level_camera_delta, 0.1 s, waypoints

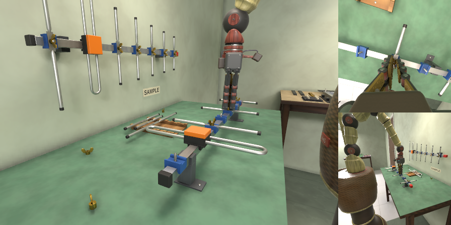R 219 142 665, -1 100 0, 19 0 98, 9. Base. Camera 246, 0 26 97, 100 0 0

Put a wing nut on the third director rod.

R500501500500570501497 B501501500
